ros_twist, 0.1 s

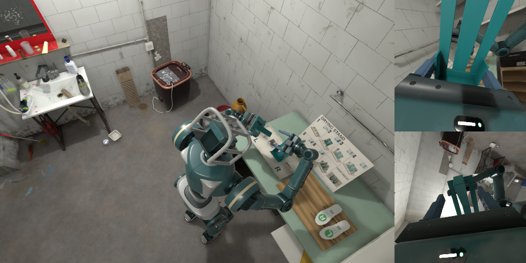R 463 -90 1166, -2 93 -36, -83 -21 -51, 77. L 441 23 1157, 18 -98 10, -82 -21 -53, 94. Base. Camera -344 -361 2292, 35 44 -83, 78 -63 0

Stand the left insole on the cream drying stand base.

right_twist: {linear: {x: 0.054, y: -0.183, z: -0.158}, angular: {x: -0.46, y: 0.70, z: -0.50}}
right_gripper: {position: 0.084}
left_twist: {linear: {x: 0.007, y: -0.064, z: -0.141}, angular: {x: 0.68, y: 0.82, z: -0.08}}
left_gripper: {position: 0.084}
cmd_vel: {linear: {x: 0.000, y: 0.000}, angular: {z: 0.00}}
